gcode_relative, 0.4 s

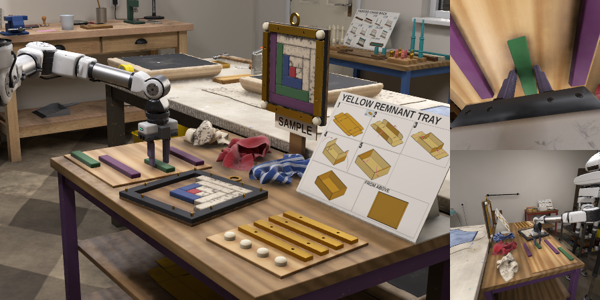R 730 27 29, 1 1 -100, 100 5 1, 38. Base. Camera -234 -1726 642, 54 79 -28, 83 -57 0

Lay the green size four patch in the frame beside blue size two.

G91 G1 X0.0 Y0.0 Z0.0 A0.0 B0.0 C0.0 S0.0
